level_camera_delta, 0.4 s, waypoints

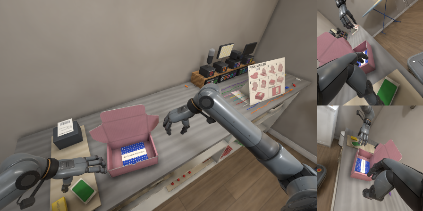R 77 473 380, 0 100 -2, -100 0 7, 39, tips 16 19 124, 26 75 125, 6 75 125, -15 75 121. L -292 571 216, 0 100 1, -85 1 -52, 96, tips 18 21 118, 31 -124 112, 6 -125 113, -20 -125 109. Base. Camera 1475, 0 65 76, 100 0 0

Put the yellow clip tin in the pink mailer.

R500500500500500500501t500500500i500500500m500500500r500499500 L403501418499485500500t499508495i500500501m500500500r500501501 B500500500
